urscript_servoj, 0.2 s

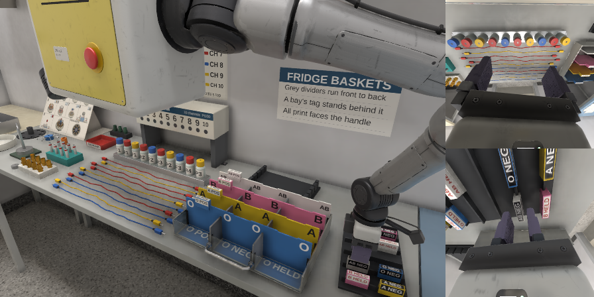R joints 60 69 -123 100 55 -35 -51, 291 -455 70, 0 0 -100, -97 -24 0, 27. L joints 10 56 -14 122 61 -102 32, 393 369 310, 6 -6 -100, -6 -100 5, 94. Torso joints 606. Base. Camera -354 -528 609, 72 56 -41, 61 -79 -1
servoj([1.0467, 1.2103, -2.1479, 1.7470, 0.9672, -0.6112, -0.8893]) # right
rq_move(181) # right
servoj([0.1810, 0.9703, -0.2375, 2.1346, 1.0630, -1.7786, 0.5588]) # left
rq_move(0) # left
set_torso([0.606])
set_base([0.000, 0.000, 0.0000])

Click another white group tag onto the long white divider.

servoj([1.0439, 1.2081, -2.1467, 1.7454, 0.9627, -0.6114, -0.8836]) # right
